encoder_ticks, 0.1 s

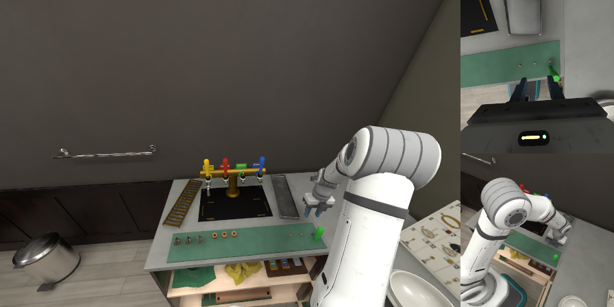R joints 19 28 112 1 41 -28, 522 -159 180, 0 1 -100, 15 -99 -1, 41. Torso joints 552. Base. Camera 12 162 806, 84 11 -53, 13 -99 0
2267,2362,3319,2055,2509,1724,41,552,0,0,2048

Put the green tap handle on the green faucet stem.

2322,2385,3327,2048,2477,1520,41,552,0,0,2048
